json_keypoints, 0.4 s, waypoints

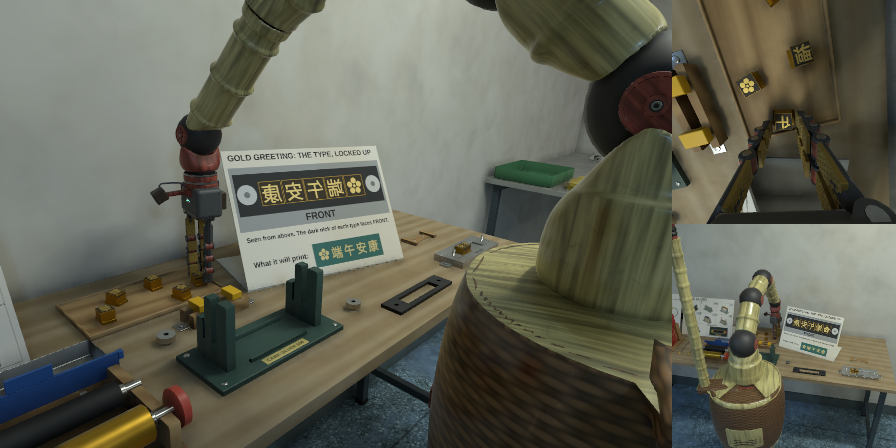R 737 -126 835, 0 0 -100, 91 -41 0, 34. Base. Camera 95 528 1229, 44 -85 -30, -88 -48 6
{"arm": {"points": [737.0, -126.4, 955.3, 712.2, -114.9, 835.3, 761.5, -137.2, 835.2]}, "base": [0.0, 0.0, 0.000]}

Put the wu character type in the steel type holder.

{"arm": {"points": [736.8, -126.3, 955.4, 720.4, -118.6, 835.4, 753.4, -133.4, 835.4]}, "base": [0.3, 0.0, 0.000]}
